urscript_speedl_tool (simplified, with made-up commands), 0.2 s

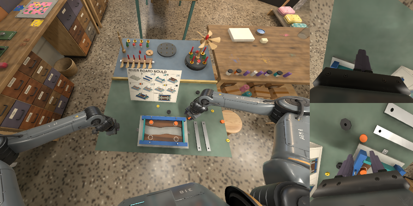R 263 778 222, 0 100 0, 54 0 -84, 48. L -272 754 115, 0 100 0, -21 0 98, 0. Base. Head -12 67. Camera 1706, 0 92 39, 100 0 0

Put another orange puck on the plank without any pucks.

right: speedl(in_tool([0.101, 0.044, 0.067, 0.00, -0.01, 0.37]), a=5)
right: rq_move(126)
left: speedl(in_tool([0.000, 0.000, 0.000, 0.00, 0.00, 0.00]), a=5)
left: rq_move(255)
set_base([0.000, 0.000, 0.00])
set_head([0.00, 0.00])
